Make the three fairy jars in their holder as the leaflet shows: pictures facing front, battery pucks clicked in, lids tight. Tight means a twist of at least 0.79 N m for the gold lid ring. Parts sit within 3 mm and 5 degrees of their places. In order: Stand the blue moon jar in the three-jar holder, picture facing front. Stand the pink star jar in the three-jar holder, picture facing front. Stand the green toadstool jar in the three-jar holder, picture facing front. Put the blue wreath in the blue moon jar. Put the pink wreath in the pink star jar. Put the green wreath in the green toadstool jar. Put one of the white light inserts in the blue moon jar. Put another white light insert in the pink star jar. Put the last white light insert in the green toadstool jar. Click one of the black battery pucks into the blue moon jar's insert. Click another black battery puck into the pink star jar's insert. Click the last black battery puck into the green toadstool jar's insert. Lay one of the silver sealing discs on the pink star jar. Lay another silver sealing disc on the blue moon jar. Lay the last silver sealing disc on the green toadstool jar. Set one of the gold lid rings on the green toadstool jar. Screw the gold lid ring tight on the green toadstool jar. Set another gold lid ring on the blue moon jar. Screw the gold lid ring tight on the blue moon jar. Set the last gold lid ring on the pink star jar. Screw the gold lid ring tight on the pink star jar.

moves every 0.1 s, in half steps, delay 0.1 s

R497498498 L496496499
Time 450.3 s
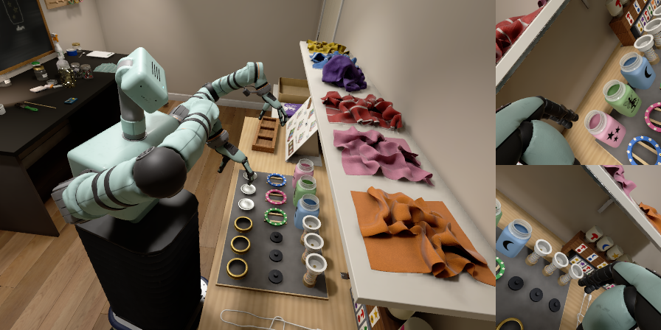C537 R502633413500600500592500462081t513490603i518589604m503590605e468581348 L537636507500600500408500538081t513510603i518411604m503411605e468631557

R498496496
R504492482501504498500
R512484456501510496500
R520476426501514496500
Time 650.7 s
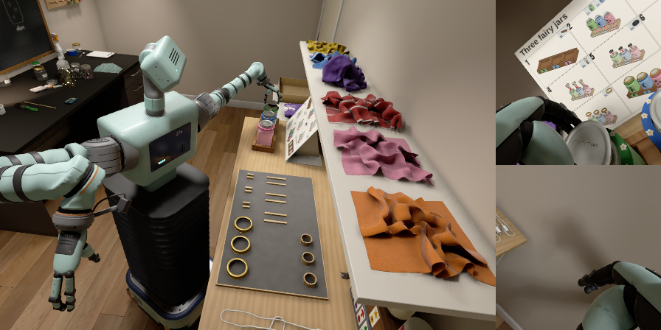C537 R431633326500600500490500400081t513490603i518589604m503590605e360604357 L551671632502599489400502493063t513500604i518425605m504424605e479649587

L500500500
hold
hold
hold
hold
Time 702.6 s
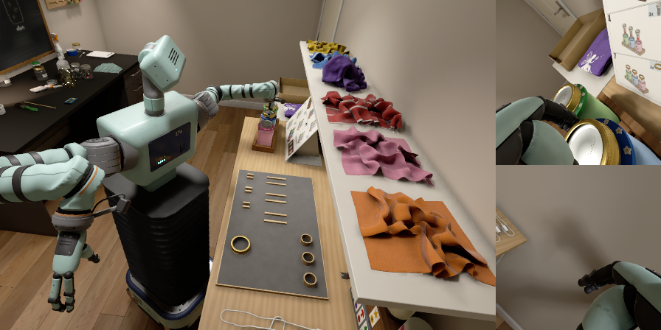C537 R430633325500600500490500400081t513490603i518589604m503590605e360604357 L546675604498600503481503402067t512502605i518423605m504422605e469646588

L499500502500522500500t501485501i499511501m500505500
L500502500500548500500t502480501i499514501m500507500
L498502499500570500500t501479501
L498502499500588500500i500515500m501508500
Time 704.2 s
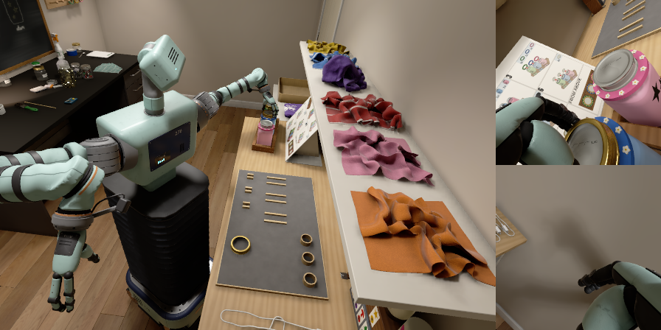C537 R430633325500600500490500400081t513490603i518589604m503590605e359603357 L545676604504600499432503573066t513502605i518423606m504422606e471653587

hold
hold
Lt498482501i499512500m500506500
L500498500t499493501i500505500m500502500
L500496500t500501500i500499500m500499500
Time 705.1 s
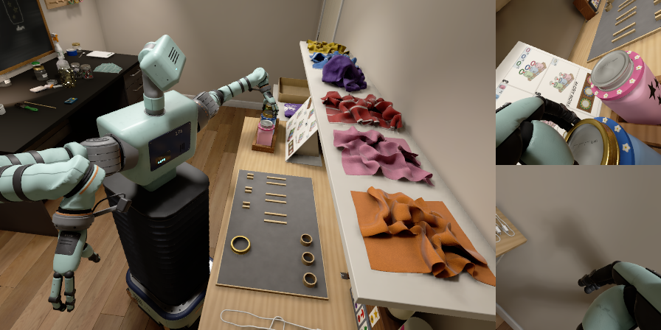C537 R431633326500600500490500400081t513490603i518589604m503590605e359603357 L545675604504600500430503571071t513504605i518421606m504421606e471652587

L497496500500414503500i500493500m500493500
L500496500500408500500i500494499
L500498500500406500500e458510492
L500498500497404500500
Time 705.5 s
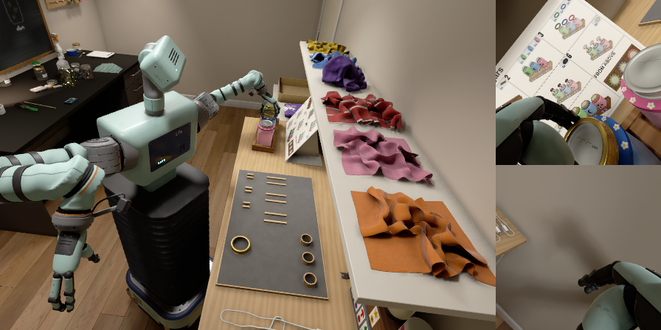C537 R430633325500600500490500400081t513490603i518589604m503590605e360604357 L545675604502600502402501518081t512508604i518414605m504414606e460658585

L502498501497404500500e485486503
L502498501500406500500
L502498501500406500500e517468514
L502498501497404500500
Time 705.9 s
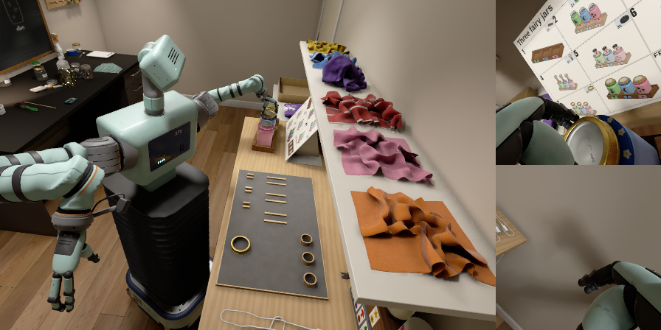C537 R430633325500600500490500400081t513490603i518589604m503590605e359603357 L545675605500600502415501448081t512508604i518413605m504413606e456655585

L502498501498406499500e553476511
L502496501500422497500e552488505
L502496501498442499500
L500496500500468500500
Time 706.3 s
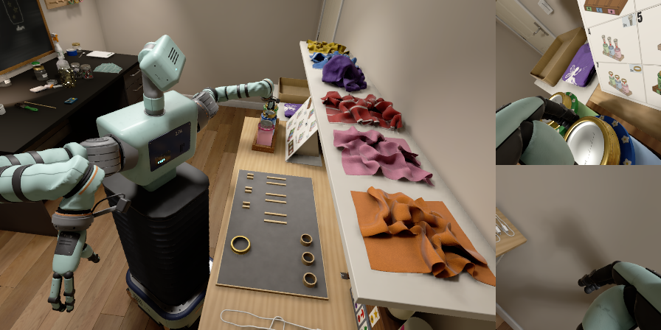C537 R430633325500600500490500400081t513490603i518589604m503590605e359603357 L546675605500600501466501406081t512508604i518413605m504413606e465649588

hold
hold
hold
hold
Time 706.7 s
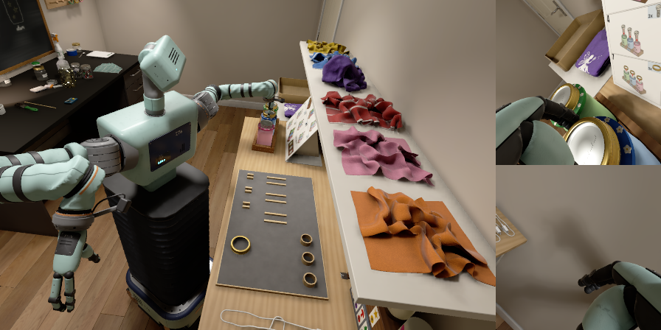C537 R430633325500600500490500400081t513490603i518589604m503590605e359604357 L546675605500600501480501402081t512508604i518413605m504413606e468646589

hold
hold
L500498497
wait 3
Lt500491501i500508501m500504500
Lt500486501i500514501m500510500
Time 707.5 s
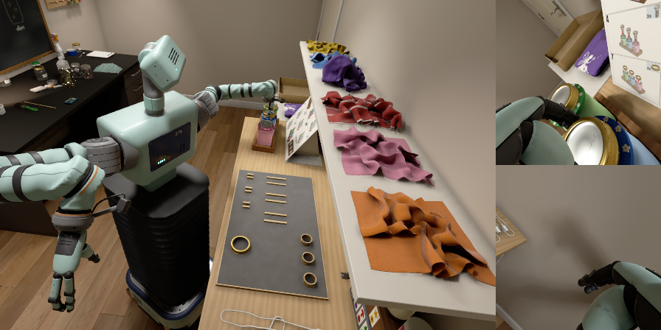C537 R430633325500600500490500400081t513490603i518589604m503590605e359603357 L546675605500600501480501402081t512508604i518413605m504413606e468646589

Lt500486501i500514501m500511500
Lt500498500i500498500m500511500
Lt500495501i499502501m500499500
Lt501485501i499509501m500501500
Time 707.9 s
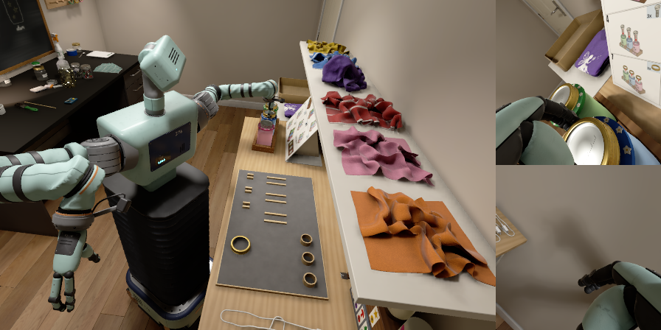C537 R430633325500600500490500400081t513490603i518589604m503590605e360603357 L546675605500600501480501402068t512501604i518420605m504420606e468646589

Lt501476500i499515501m500504500
Lt501476499i499516500m500507499
L498496499500512500500
L498496499500534500500m500507500
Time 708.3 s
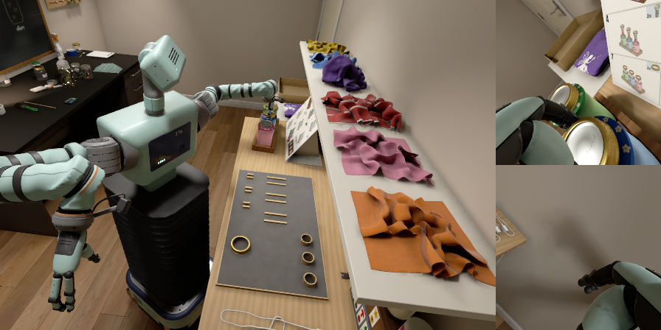C537 R430633325500600500490500400081t513490603i518589604m503590605e360604357 L546675605500600500480500402066t513499605i518420606m504419606e468646589

L498498499500558500500i500516501
L497498500500578500500t500477499
L497498500500592500500e462550480
L498498499500596500500
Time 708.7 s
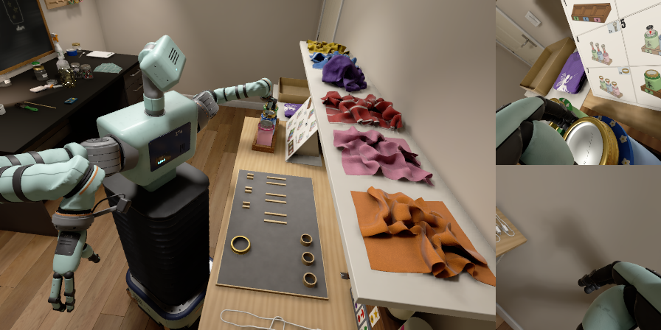C537 R430633325500600500490500400081t513490603i518589604m503590605e360603357 L546676604500600500442500418066t513499605i518420605m503419605e461654586

L498498499500596500500e490528487
L500498500500596500500
L500498500500596500500e518504499
L498498499501596498500
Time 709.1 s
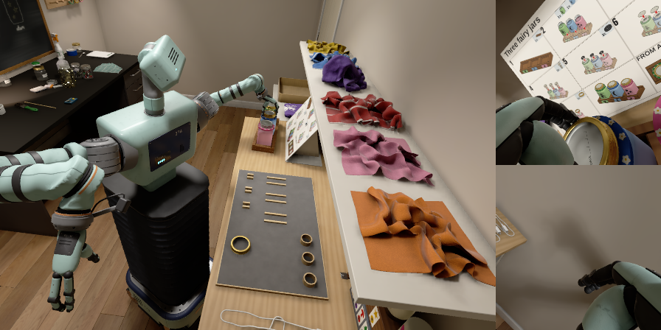C537 R430633325500600500490500400081t513490603i518589604m503590605e359603357 L546676604499600500402499478066t513499605i518420606m503420606e458660584

L498500499501596498500e545484510
L500498500500596500500
L500498500500588500500
L500498500502570501500
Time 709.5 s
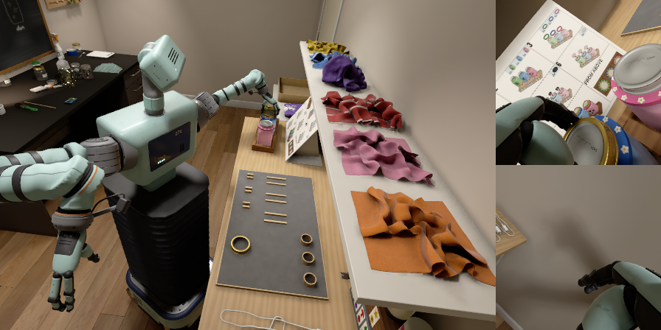C537 R430633326500600500490500400081t513490603i518589604m503590605e360604357 L545676604500600499412500548066t513499605i518420606m503420606e467657585

L500498497502546501500t499477499
hold
hold
hold
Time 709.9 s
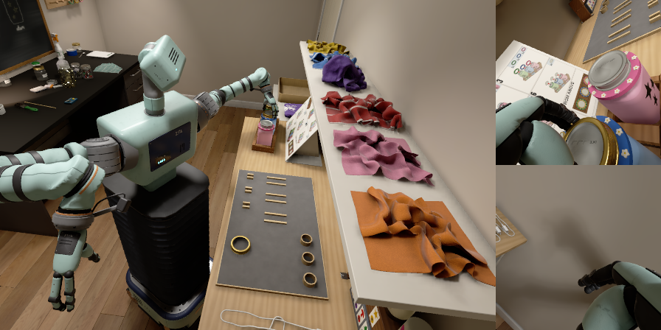C537 R430633326500600500490500400081t513490603i518589604m503590605e360603357 L545676604500600500435500576066t513499605i518421606m503420606e474651587

L498496499t499488501i500507501m501503500
L498494499t501500500i500501500m500501500
L500494497t500501500i500499500m500499500
L500492497500498500500t500501500i500498500m500498500
L498492499500480500500t500501500i500498500m500497500e488516496
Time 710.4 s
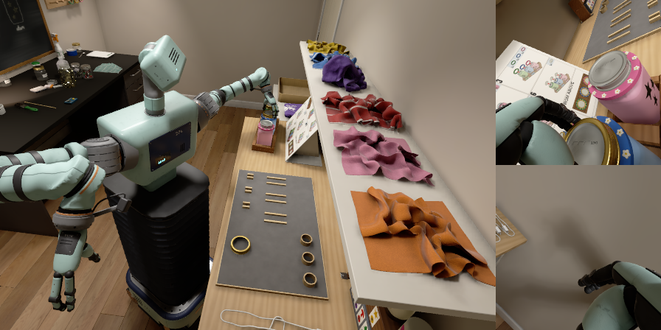C537 R430633326500600500490500400081t513490603i518589604m503590605e359603357 L545676604500600500435500576070t513502604i518420606m503420606e474651587

L498496499500456500500t500501500i500497500m500496500
L500498500500430500500t500506500i500495500m500495500
L499498502502412501500t500507499
L498498499500406500500t500505499e447530486
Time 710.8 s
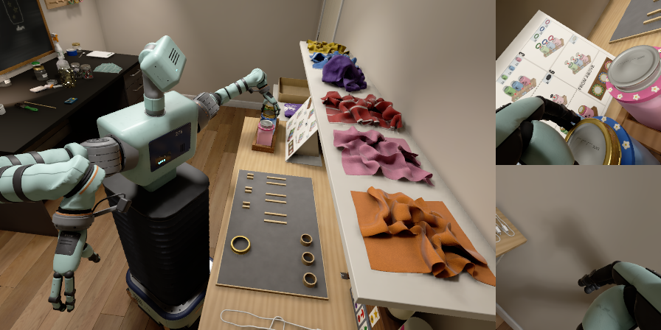C537 R430633325500600500490500400081t513490603i518589604m503590605e360604357 L546675604499600500410499543079t513507604i518415605m503415606e468656586

L498498499501406498500t500501500i499499500m500498500
L500498500501406498500e465504496
L502500501500406500500
L502498501500406500500m500500499e499482507
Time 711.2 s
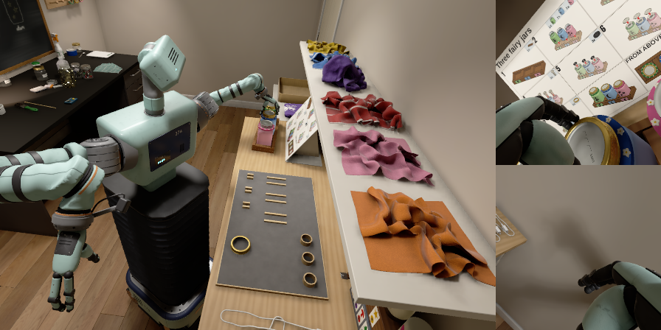C537 R430633325500600500490500400081t513490603i518589604m503590605e360603357 L545676604499600500404500472081t513509604i518413605m503413606e458659584

L500498500500404500500
L500500500498404499500
L502498501501408498500
L502496501501422498500e543460513
